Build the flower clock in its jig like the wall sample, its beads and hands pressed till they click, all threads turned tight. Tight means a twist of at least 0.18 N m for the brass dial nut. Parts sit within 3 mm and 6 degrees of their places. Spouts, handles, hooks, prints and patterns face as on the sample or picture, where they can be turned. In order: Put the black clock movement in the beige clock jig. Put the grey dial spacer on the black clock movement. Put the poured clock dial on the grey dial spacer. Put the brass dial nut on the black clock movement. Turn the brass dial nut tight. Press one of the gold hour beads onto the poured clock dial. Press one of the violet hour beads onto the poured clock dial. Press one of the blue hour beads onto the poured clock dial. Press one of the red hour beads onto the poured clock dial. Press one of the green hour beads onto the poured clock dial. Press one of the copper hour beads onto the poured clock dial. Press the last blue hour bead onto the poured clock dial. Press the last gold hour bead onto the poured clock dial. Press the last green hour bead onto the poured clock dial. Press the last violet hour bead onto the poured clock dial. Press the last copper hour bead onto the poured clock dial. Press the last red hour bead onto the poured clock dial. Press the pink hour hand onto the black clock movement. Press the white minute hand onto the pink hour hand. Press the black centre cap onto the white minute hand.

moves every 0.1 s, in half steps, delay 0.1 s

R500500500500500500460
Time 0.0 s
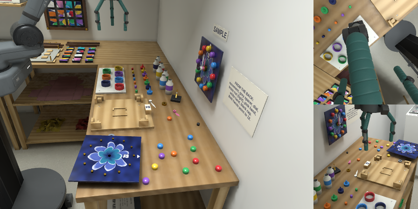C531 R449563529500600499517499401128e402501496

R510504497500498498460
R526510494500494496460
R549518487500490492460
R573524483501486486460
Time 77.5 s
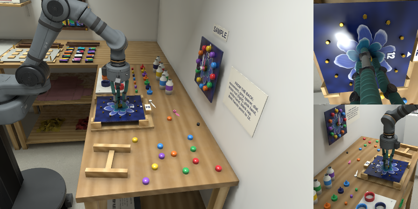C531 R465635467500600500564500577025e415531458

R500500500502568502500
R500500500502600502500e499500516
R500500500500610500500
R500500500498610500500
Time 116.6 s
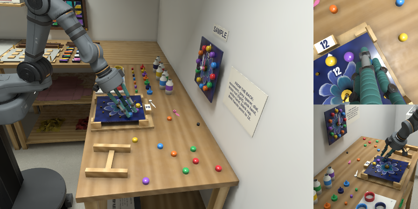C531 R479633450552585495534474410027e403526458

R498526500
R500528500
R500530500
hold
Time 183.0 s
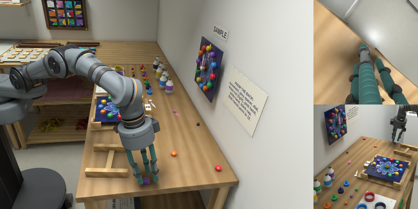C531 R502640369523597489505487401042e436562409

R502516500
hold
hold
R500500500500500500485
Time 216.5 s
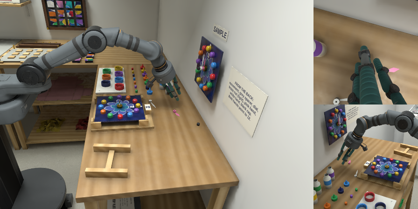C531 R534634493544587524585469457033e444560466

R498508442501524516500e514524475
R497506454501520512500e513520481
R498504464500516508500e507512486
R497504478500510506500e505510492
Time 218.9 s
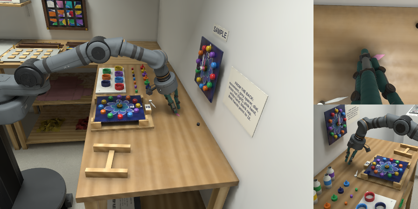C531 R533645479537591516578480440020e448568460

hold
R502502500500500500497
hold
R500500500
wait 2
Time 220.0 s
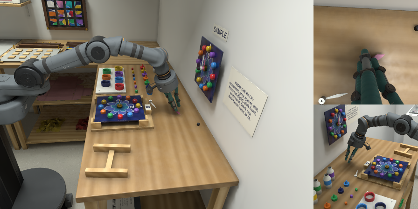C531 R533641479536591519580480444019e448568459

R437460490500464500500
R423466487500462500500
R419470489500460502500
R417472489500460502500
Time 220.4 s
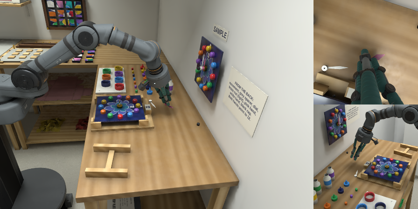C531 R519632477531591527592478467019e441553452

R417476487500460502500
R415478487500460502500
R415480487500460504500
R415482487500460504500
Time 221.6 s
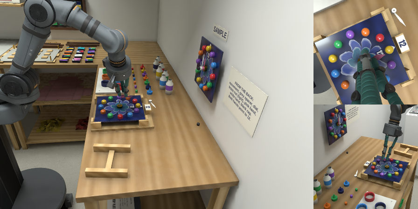C531 R467621469501591541586478546019e413531435

R490510499
hold
R498502500
hold
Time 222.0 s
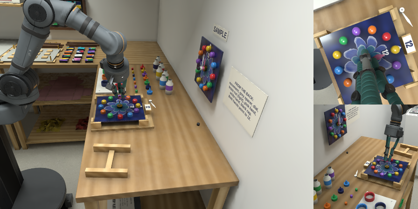C531 R465622468498591541584479550019e413531434

hold
hold
R500510496500498500500
R498520494500496500500
R498528496
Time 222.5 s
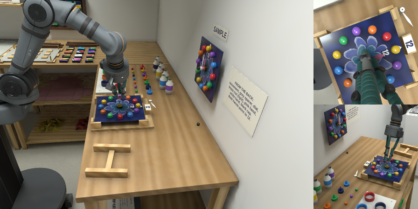C531 R465623468498591541584479550019e413531434

R500530498
R500524498
R500516498
hold
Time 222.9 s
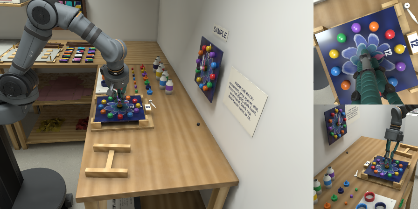C531 R465629467497591541583479551019e415533434

hold
hold
R500500500500508500500
R500500500500516500500
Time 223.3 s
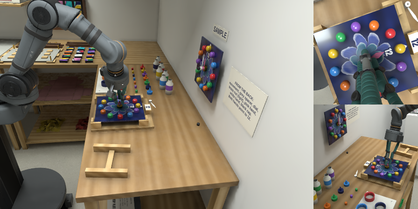C531 R465630467498591541583479551018e416533434

R500500500500518500500
R500500500500516502500
R502500500500510502500
hold
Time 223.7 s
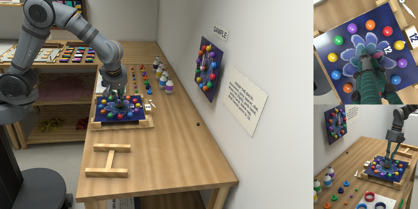C531 R465630467502591541589479541018e413531434

hold
hold
R500508500
R500518500
R500520500
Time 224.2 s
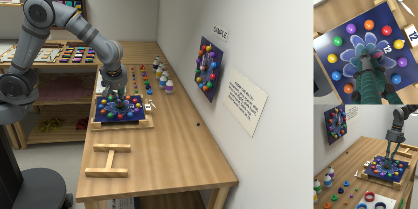C531 R465630467503591541590480539018e413532434

R500520500498500500500
R500524500
R500526500
R500526500
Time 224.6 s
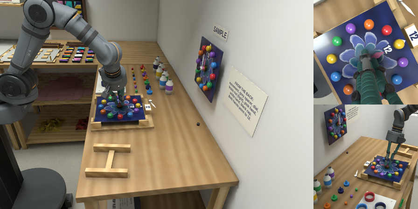C531 R465631467504591541590479539018e414532434

hold
hold
R500518500
R500510500
R500500500
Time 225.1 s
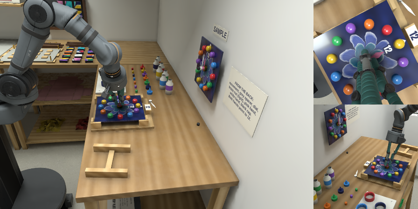C531 R465631467503591541590479539018e414532434

R500492500
R500490500
hold
hold
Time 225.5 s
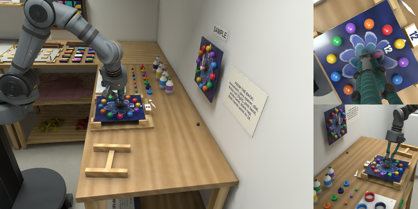C531 R465630467502591540590480539018e413532434

hold
R500502500
R500506500500500498510
hold
R500500500
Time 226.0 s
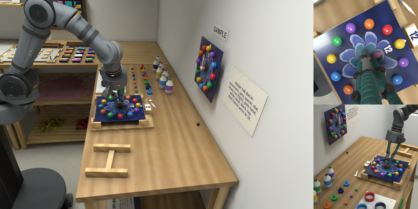C531 R465631467503591540590480539019e413532434

hold
R500500500
R500488500500504502500
R500474500500510502505
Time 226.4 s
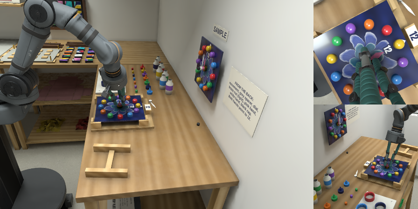C531 R465631467503591540590479539028e413531434

R504462502498518502500
R508460507496526502500
R523470521496532502500
R534486532496536504500
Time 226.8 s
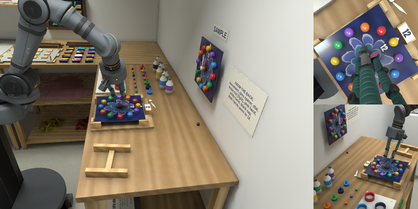C531 R466624468507592538594481528033e408529436

R545498541496536504500
R547504543496536502500
R547508543496536502500
R547510541496536502500
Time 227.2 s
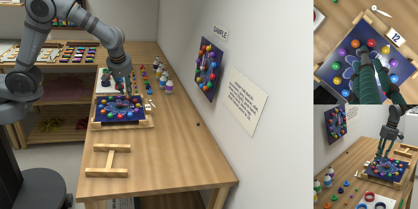C531 R474622476514593533599484502033e411529443

R547512541496536502500
R547514543496536502500
R545514543496536502500
R545514541496536502500
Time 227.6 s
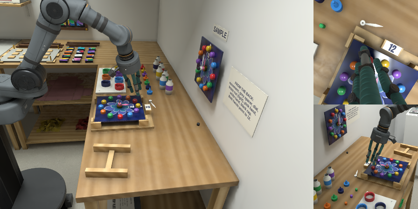C531 R484625485520595525596486476033e417532454

R547514541496538502500
R547516541496538502500
R543516541496536502500
R540520538496534500500
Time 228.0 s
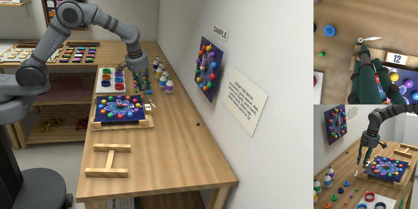C531 R494628494523596517587488451033e424538465

R534530532496528500500
R526540524498520500500
R517538513498512500500
R506528504
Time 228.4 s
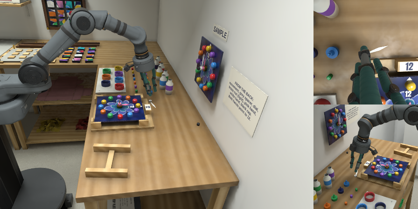C531 R501634501524597509575488435033e431546475

R502516502
R500508500
hold
hold
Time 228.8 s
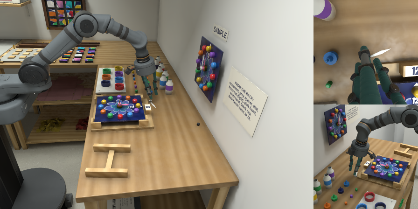C531 R502638502524597508573487433033e432548477

hold
R500514500
R502528500
R502532500
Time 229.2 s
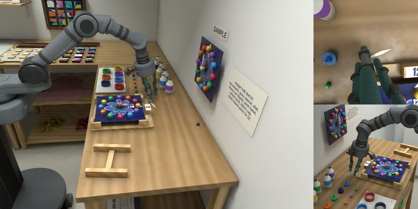C531 R502641502524597508574487434033e433548477

R500526498
R500516500
R500508500
hold
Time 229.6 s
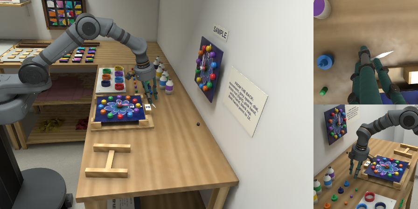C531 R503645501524597508574487433033e434550477

hold
hold
R500500500500500500484
hold
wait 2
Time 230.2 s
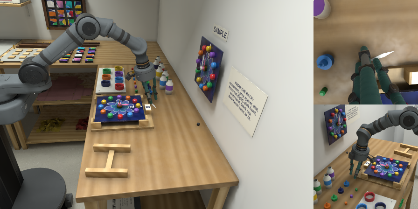C531 R503645501524597508574487433031e434551477

hold
hold
hold
hold
R500486500500496500490
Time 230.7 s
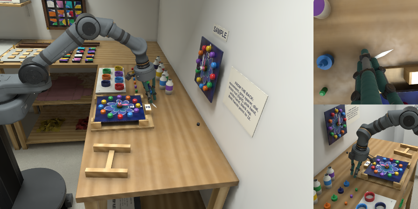C531 R503645501524597508574487433019e434551477

R500470500500488500490
R500452500502478500490
R496442498502470500500
R487444489500464500500
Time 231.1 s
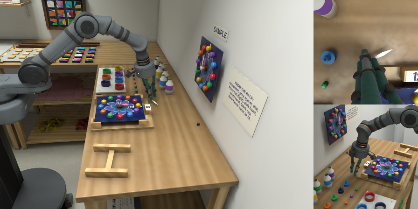C531 R503640502524597510579487440018e433549475

R475454482500462500500
R464468468500462500500
R453478459500462502500
R449484453500460502500
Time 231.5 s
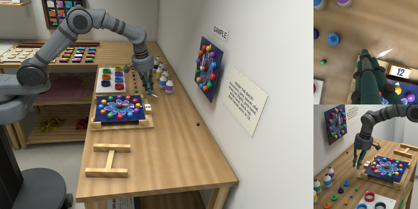C531 R498629498521596516592486464018e429542468

R447484453500460502500
R447484453500460502500
R445486453498460502500
R445486453498462502500
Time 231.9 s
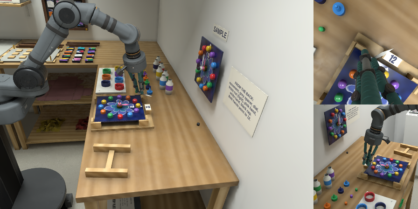C531 R487626488515596522599486492018e422536457

R447486453500462502500
R447486451500460500500
R447490453500460500500
R449492455500464502500
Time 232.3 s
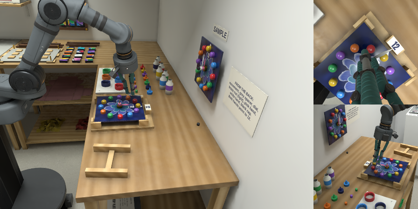C531 R477623479509596525598486517018e415531448

R453496461500468502500
R468504472498476502500
R483510485498486502500
R496510494
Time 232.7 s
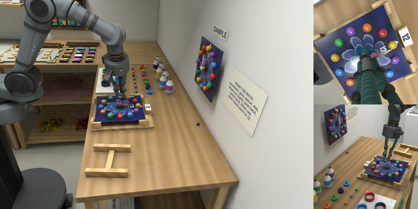C531 R466622469502596526589486543018e410529442

hold
hold
R498500500
hold
